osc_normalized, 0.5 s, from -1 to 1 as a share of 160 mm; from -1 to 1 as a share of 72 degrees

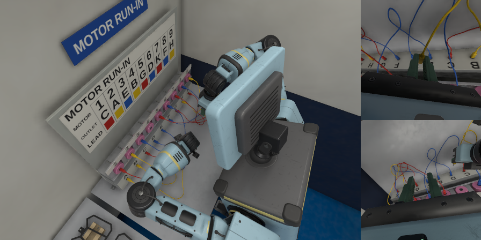R 366 -195 1143, 10 -2 -99, 15 99 0, 30. L 448 -50 959, 45 -21 -87, 42 91 0, 12. Base. Camera 186 370 1910, 28 -49 -83, -87 -49 -1

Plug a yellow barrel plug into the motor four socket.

[0.000, 0.000, 0.000, 0.000, 0.000, 0.000, 0.46, 0.669, -0.001, 0.253, -0.004, 0.000, 0.296, 1.00, 0.000, 0.000, 0.000]
